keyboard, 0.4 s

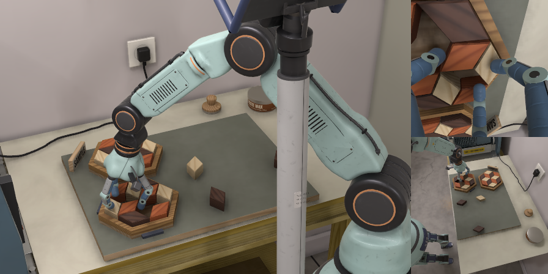R -220 1037 1291, -21 98 3, -97 -21 13, 54, tips 0 -56 147, 22 12 146, -21 12 146. Base. Camera 1111, -1 55 83, 100 1 0

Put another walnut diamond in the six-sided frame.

> a2 s3
